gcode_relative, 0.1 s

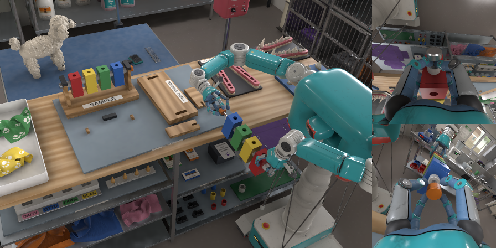R 448 -272 178, -8 98 -16, 97 4 -24, 37, tips 0 -25 123, 25 0 124, 0 25 123, -25 0 123. L 425 52 133, 3 -29 -96, 65 73 -20, 36, tips 0 9 121, 10 0 122, 0 -40 123, -39 0 122. Base. Camera 1200 731 1256, -36 -63 -69, -89 45 6

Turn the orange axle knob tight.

T1 G91 G1 X0.0 Y0.0 Z0.0 A0.0 B0.0 C0.0 S29.9
T1 M100 (thumb) 0.0 2.0 0.0
T1 M100 (index) -2.0 0.0 0.0
T1 M100 (middle) 0.0 -2.1 0.0
T1 M100 (ring) 2.0 0.0 0.0
T2 G91 G1 X0.0 Y0.0 Z0.0 A0.0 B0.0 C0.0 S21.2
